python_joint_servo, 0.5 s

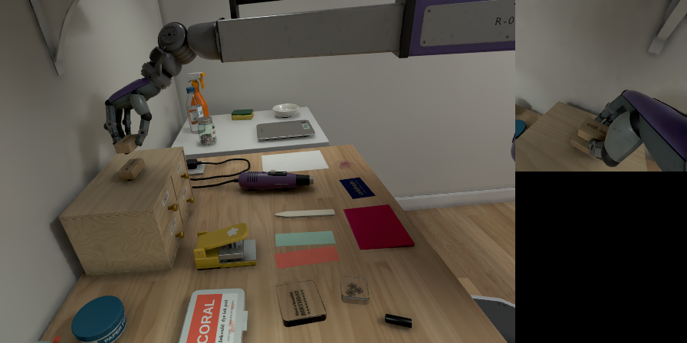R joints -32 90 308 34 -55 -14, 746 570 227, -25 35 -90, 73 68 6, 27, tips 14 23 122, 21 66 123, 4 65 123, -13 64 120, -27 62 108. Torso joints 655. Camera 121 802 443, 64 -61 -47, -72 -68 -9
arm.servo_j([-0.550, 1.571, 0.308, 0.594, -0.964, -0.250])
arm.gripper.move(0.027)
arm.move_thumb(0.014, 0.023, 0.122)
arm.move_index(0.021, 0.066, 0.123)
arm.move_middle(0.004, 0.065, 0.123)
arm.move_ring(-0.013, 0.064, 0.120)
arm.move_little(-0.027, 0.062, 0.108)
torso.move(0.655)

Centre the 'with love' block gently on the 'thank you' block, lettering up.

arm.servo_j([-0.569, 1.543, 0.308, 0.588, -0.927, -0.240])
arm.gripper.move(0.012)
arm.move_thumb(0.014, 0.039, 0.117)
arm.move_index(0.021, 0.058, 0.121)
arm.move_middle(0.004, 0.061, 0.121)
arm.move_ring(-0.013, 0.060, 0.119)
